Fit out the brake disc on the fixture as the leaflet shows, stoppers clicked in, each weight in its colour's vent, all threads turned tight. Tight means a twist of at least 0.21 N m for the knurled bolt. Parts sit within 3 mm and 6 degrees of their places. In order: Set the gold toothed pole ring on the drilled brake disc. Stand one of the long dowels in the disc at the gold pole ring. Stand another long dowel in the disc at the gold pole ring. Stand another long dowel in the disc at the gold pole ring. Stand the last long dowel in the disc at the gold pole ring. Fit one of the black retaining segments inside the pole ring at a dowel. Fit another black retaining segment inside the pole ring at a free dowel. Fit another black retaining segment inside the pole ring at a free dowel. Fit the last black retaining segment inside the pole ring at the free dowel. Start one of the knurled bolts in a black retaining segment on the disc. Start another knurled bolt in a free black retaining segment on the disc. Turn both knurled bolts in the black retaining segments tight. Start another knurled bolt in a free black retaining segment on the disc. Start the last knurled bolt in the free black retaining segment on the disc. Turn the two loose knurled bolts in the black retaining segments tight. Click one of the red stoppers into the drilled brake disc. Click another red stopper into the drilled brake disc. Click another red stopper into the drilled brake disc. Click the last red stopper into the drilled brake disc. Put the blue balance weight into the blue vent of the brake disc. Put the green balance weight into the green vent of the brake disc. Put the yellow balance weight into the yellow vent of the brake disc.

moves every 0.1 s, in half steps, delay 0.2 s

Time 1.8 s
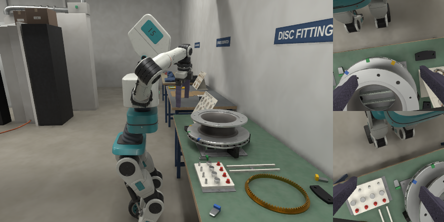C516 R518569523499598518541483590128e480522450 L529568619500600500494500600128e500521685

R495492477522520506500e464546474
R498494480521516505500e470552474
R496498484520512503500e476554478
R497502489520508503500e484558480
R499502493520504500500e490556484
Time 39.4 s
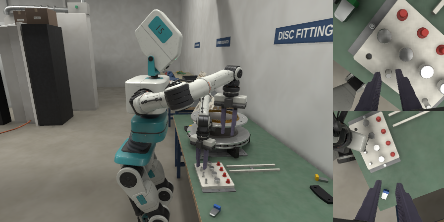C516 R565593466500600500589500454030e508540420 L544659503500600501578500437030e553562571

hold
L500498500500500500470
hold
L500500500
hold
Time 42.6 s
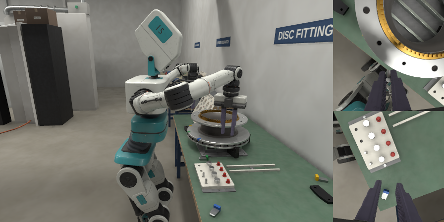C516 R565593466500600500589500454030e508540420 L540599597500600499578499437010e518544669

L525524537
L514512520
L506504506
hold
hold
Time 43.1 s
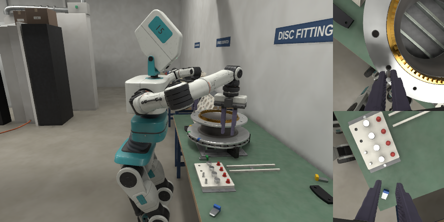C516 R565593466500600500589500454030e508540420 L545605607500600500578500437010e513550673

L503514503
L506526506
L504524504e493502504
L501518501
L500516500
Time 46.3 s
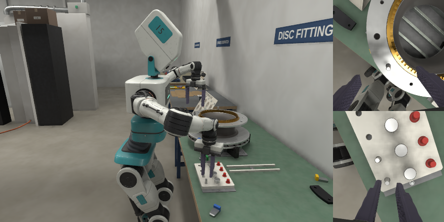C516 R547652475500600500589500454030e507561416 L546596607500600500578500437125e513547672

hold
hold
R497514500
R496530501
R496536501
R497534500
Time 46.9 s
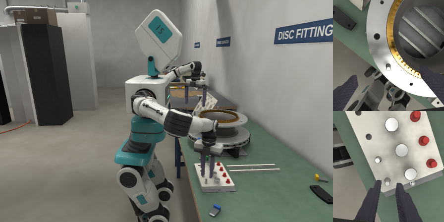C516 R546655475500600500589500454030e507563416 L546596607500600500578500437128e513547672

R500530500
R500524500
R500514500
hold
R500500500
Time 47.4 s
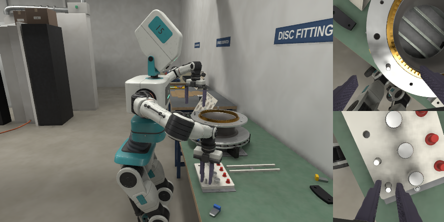C516 R546662475500600500589500454030e508566417 L546596607500600500578500437128e513547672

R500500500500498500470
hold
hold
hold
hold
hold
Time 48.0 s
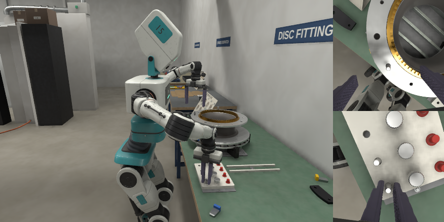C516 R546662475500600500589500454011e508566417 L546596607500600500578500437128e513547672

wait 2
R500476500
R500450503
R507434519
R516428537e529466519 Le501500499
R525428561e553464538
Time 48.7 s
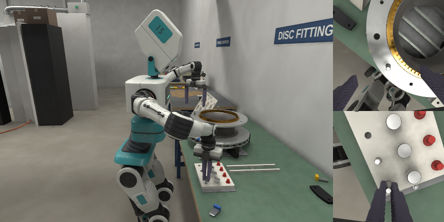C516 R546656475500600500589500454010e507564416 L546596607500600500578500437128e513547672

R532430580e567466553 Le499496499
R535430589
R535428589
R532430588 L500502500
R532430588
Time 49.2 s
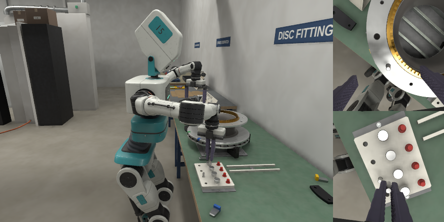C516 R554634496500600500589500454010e525553431 L546596607500600500578500437128e513547672

R529428588
R529428588
R532434591
R535444594e530468593
R540458600e526472602
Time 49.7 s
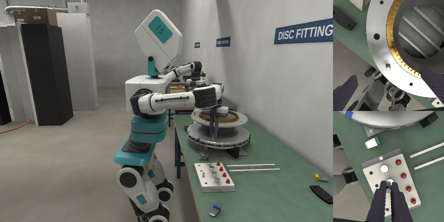C516 R562614521499600500589500454010e537544453 L546596607500600500578500437128e513547672

R543470603500500497500e521486609
R543482600
R542492590
R534498567
R523500544
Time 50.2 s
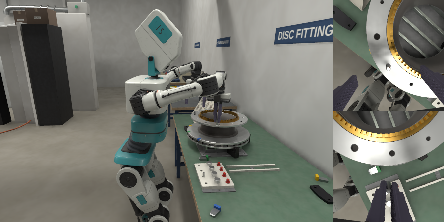C516 R573605548499600499589501454010e542540484 L546596607500600500578500437128e513547672

R512502522
hold
hold
R501500499
hold
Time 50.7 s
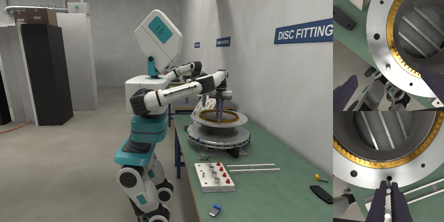C516 R577605557500600500589500454010e542541491 L546596607500600500578500437128e513547672

R500502500
R503514506
R505524509
R506524506
R504518502
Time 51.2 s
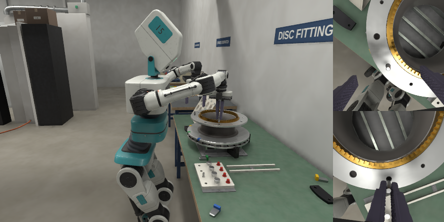C516 R578606557500600500589500454010e542542491 L546596607500600500578500437128e513547672

R500518500
R500518500
R501512499
hold
hold
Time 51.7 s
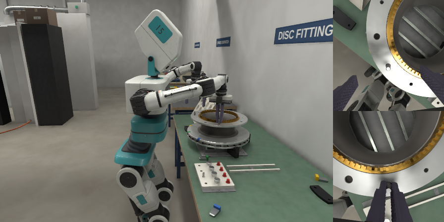C516 R578612558500600500589500454010e543545492 L546596607500600500578500437128e513547672

R500502500500500500520
hold
hold
R500502500
hold
hold
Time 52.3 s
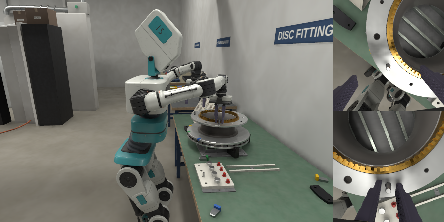C516 R578612558500600500589500454030e543545492 L546596607500600500578500437128e513547672

R500486500
R500462500
R490446484
R476442454
R462470426
R454516411
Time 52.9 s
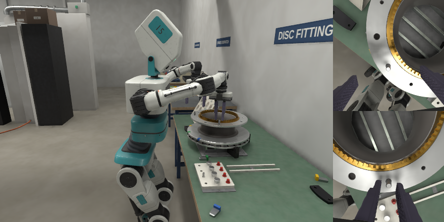C516 R577604555500600500589500454030e542540486 L546596607500600500578500437128e513547672

R451550405
R451566405
R453572410
R453572410
R454572411e468528414
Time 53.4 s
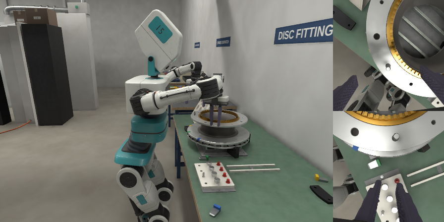C516 R566610533501600500589499454030e540542462 L546596607500600500578500437128e513547672

R455572413e461528416
R457574414e457534420
R460578414e454538428
R464578418
R468578426
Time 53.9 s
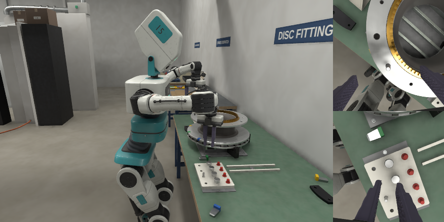C516 R553631508501600500589499454030e530551438 L546596607500600500578500437128e513547672

R475568441
R484550460
R492528477
R496510490
hold
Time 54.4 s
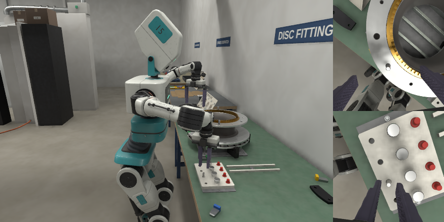C516 R545651490500600500589500454030e518561423 L546596607500600500578500437128e513547672

R500500500
hold
R501512501
R501534501
R501546501
R503544500
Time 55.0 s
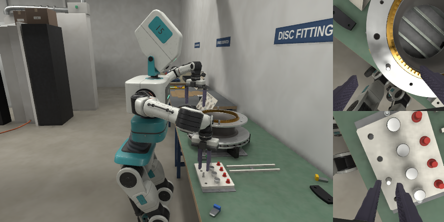C516 R545654489500600500589500454030e518563424 L546596607500600500578500437128e513547672

R500532500e506510506
hold
R500502500
hold
R500500500500500500470
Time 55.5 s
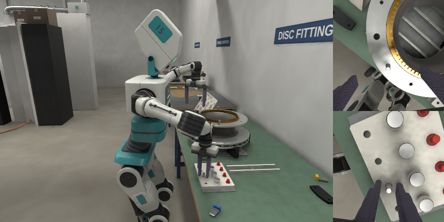C516 R545662489500600500589500454030e519566425 L546596607500600500578500437128e513547672

hold
hold
hold
hold
hold
hold
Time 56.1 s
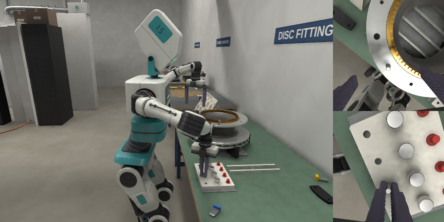C516 R545662489500600500589500454010e519566425 L546596607500600500578500437128e513547672

hold
R500478500
R503454497500502500500
R512436489500506500500
R523428478500512500500
R541428461500522503500
R555430445500530503500
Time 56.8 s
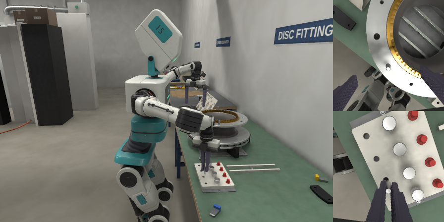C516 R548649487501600500587499450010e516560422 L546596607500600500578500437128e513547672

R561428439500532500500
R562428438499532499500e486470494
R562430438497532500500e494470500
R562430441497532500500e497470503
R562430441499534499500
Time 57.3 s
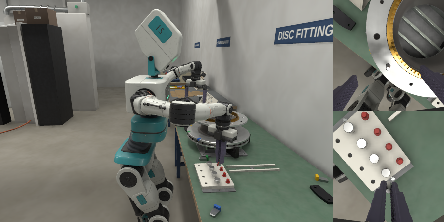C516 R564629471500600500568500426010e511552419 L546596607500600500578500437128e513547672

R562428441500534500500
R561428439500532500500
R562430438497532500500
R564430439497532500500
R562430441499532499500
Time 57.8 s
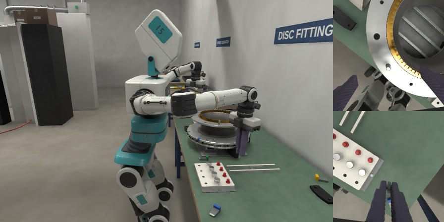C516 R580610455499600501544501410010e512547421 L546596607501600500578500437128e513547672

R558434445497530497500
R552440450497526497500
R541456461497520500500
R528472474497514500500
R513486488
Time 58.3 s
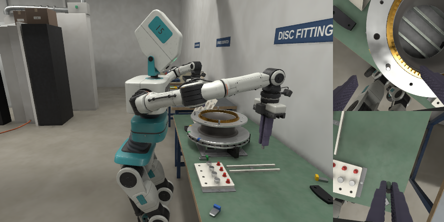C516 R596591440499600501515501401010e523540433 L546596607501600500578500437128e513547672

R503496494499502499500
hold
R500500500
hold
B500500505
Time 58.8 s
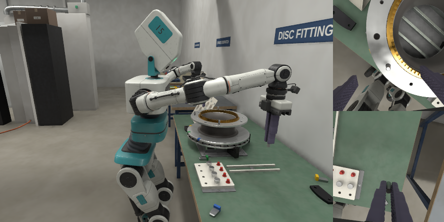C516 R598590438500600500512500401010e525539435 L546596607500600500578500437128e513547672

B500500514
B500500524
R501500501 L499500501 B500500534
R501500501 L499500501 B500500543
R500500503 B500500550
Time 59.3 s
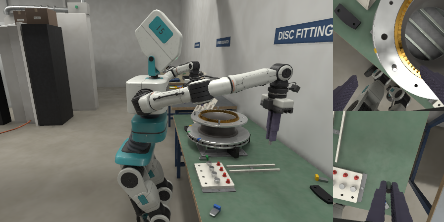C516 R605590448500600500519500402010e532539440 L542596613500600500582500443128e504547675

R500500503 B500500557
L499500501 B500500564
R501500501 B500500570
B500500573
B500500576
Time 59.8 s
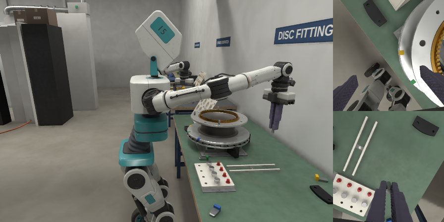C516 R622590479500600500539500408010e550539454 L526596628500600500592500461128e480547681

B500500578
R499498501 B500500578
B500500577
B500500574
B500500571
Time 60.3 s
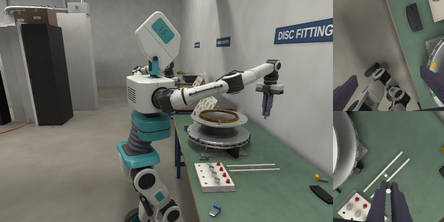C516 R634590530500600500564500423010e572539484 L498596643501600500599499490128e438547680

B500500566
B500500560
R501500499 B500500554
R501500499501500499500 B500500546
R501500499 B500500537
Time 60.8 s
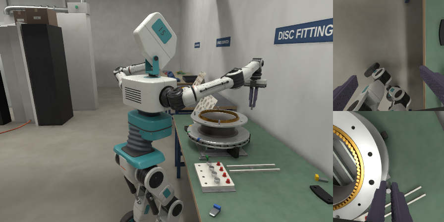C516 R631590577500600500583500444010e585539521 L469596649501600500598499518128e398547666

L501500499 B500500528
R501500499 L503500500499500501500 B500500519
R500500497 B500500509
R502500496
hold
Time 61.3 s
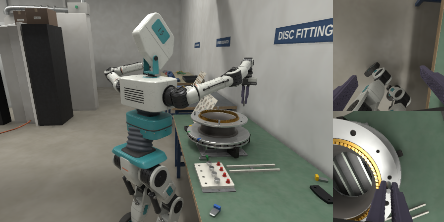C516 R627590593500600500588500452010e587539531 L459596649500600500596500527128e388547660

hold
hold
R499518496
R499536490
R502552487
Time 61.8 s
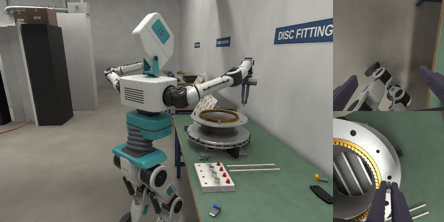C516 R627590593500600500588500452010e587539531 L459596649500600500596500527128e387547659

R500558486
R497550489
R499534493
R500516497
hold
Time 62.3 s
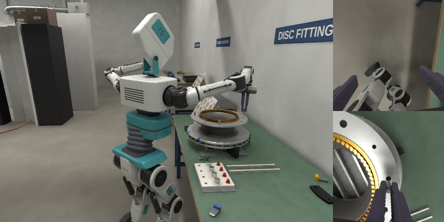C516 R627604589500600500588500452010e590544525 L459596649500600500596500527128e387547659

R499500499
hold
R500502500
R501512504
R501524507
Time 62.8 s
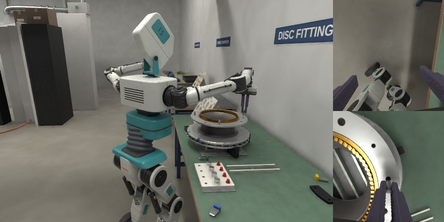C516 R627605589500600500588500452010e590545524 L459596649500600500596500527128e387547659

R501524504
R501518501
R500518500
R500518500
R500512500
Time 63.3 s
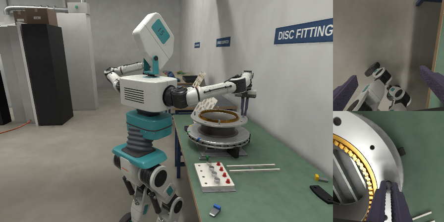C516 R627611590500600500588500452010e591548524 L459596649500600500596500527128e387547659

hold
hold
R500502500499500501520
hold
R500502500500500500500
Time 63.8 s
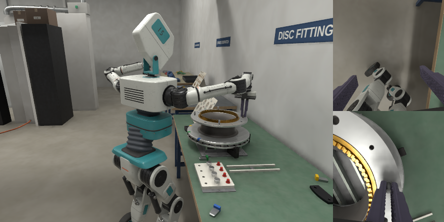C516 R627612590500600500588500452010e591549525 L459596649500600500596500527128e387547659

hold
hold
hold
R500486500
R500462500
R499446479500512500500
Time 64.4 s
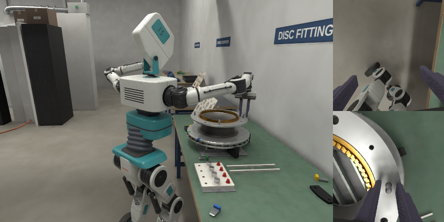C516 R627613590500600500588500452030e591549525 L459596649500600500596500527128e387547659

R501444441500536500500
R508456407500556500540
R513474389500566500540
R521494383500572500540
R528510382499576501529
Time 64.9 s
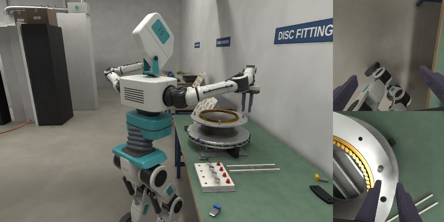C516 R628600578501600500573500432030e591544514 L459596649500600500596500527128e387547659

R534520385500574503500e488514423
R539526388499572501500
R541530389499572501500
R541532389500570500500
R541532389499570499500
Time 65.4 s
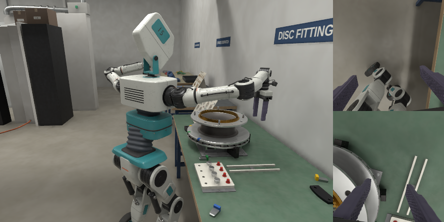C516 R638604543500600500504500400072e587550486 L459596649500600500596500527128e387547659

R539534391497570500500
R538538395500568500500
R536540402499564499500
R530536419499554499500
R521528444499538499500
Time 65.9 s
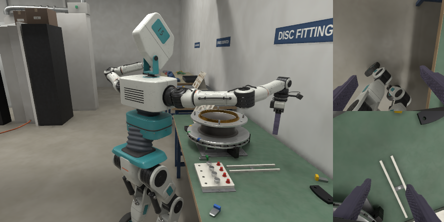C516 R648612515500600501445501416072e584555477 L459596649500600500596500527128e387547659

R512516466499522499500
hold
hold
R501500501500500500500
hold
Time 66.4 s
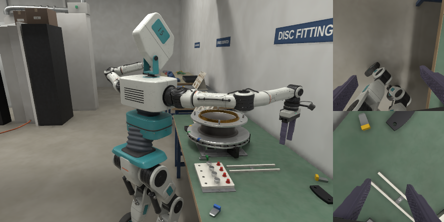C516 R653619501500600500422500438072e582557474 L459596649500600500596500527128e387547659

hold
B500500504
B500500515
B501500531
R498498504 B501500547
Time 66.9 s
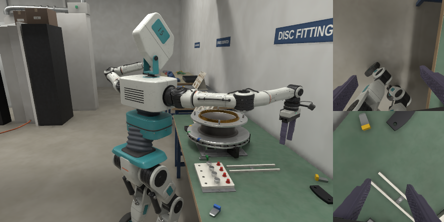C516 R653619503500600501422500437072e584557477 L458596649500600500596500528128e385547658

L499500501 B501500558
R500500503 L497500500 B502500564
B502500565
B501500562
B501500555
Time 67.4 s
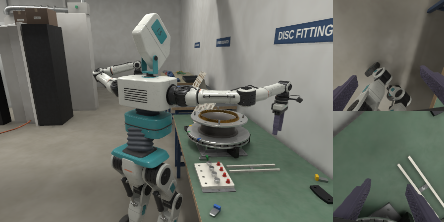C516 R658619544500600501437500423072e596557506 L437596647500600500588500547128e362547639

B501500544
B501500530
R501500499 B501500514
R502500496 L503500500 B504500509
R502500496 B510500519
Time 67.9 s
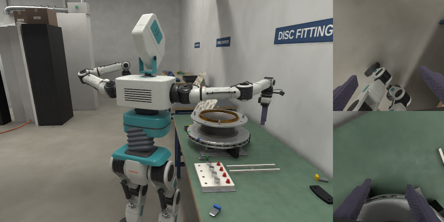C516 R655619577500600500450500413072e601557526 L421596642500600500579500561128e350547624

R500500503 B519501536
R498500507 L497502503 B526501550
R498500507 B531502560
B533502565
R499500501 B533502565
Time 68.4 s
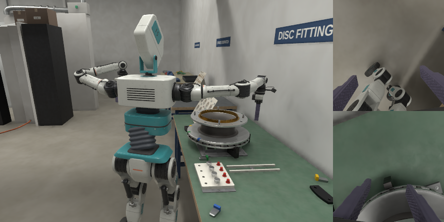C516 R653619604500600501460501408072e604557547 L413596644500600500572500569128e345547619

B531502560
B527501551
B520501539
R502500496 B512501524
R503498494
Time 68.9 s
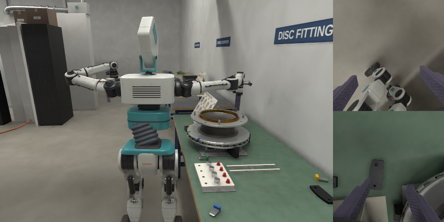C516 R638619665500600500483500402072e604557598 L395596647500600500554500584128e335547606

R503498494 L501498499
hold
hold
hold
R500526500
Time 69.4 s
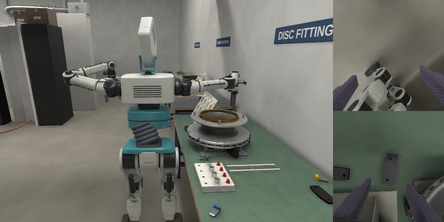C516 R634619674500600500487500401072e602557606 L392596646500600500551500586128e333547604

R501558499
R501588499
R500606500
R500610500
R501604501
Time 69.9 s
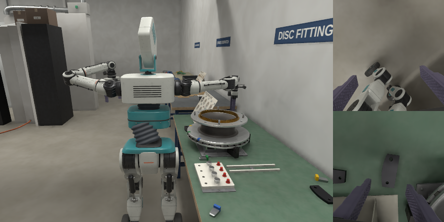C516 R634631674500600500487500401072e602559606 L392596647500600500551500586128e333547604

R501582501
R500554500
R500524500
R500506500
hold
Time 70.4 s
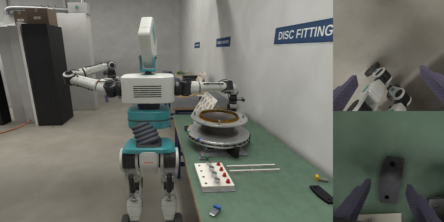C516 R634656674500600500487500401072e601565611 L392596647500600500551500586128e333547604

hold
hold
R499514499
R496530496500502500500
R497538497
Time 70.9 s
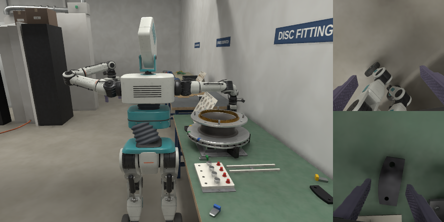C516 R634657674500600501487500401072e601565611 L392596647500600500551500586128e333547604

R500536497
R501532499
R500526500
R500516500
hold
